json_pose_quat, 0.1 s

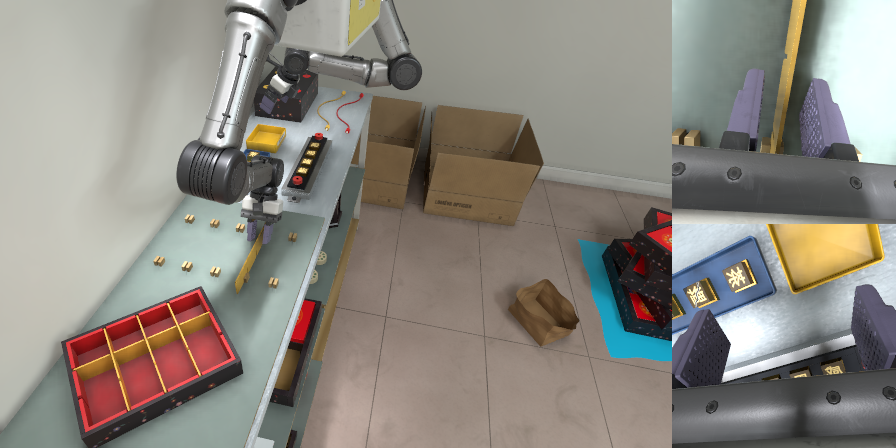R 231 -151 193, 45 1 -89, -9 -99 -5, 94. L 64 312 50, -5 48 -88, 99 13 1, 30. Camera -369 1058 835, 22 -72 -65, -94 -33 5
{"right": {"position": [0.231, -0.151, 0.193], "rotation": [0.015, -0.971, 0.049, -0.233], "gripper": 0.094}, "left": {"position": [0.064, 0.312, 0.050], "rotation": [0.183, -0.637, -0.730, -0.167], "gripper": 0.030}}

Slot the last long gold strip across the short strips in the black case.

{"left": {"gripper": 0.000}}
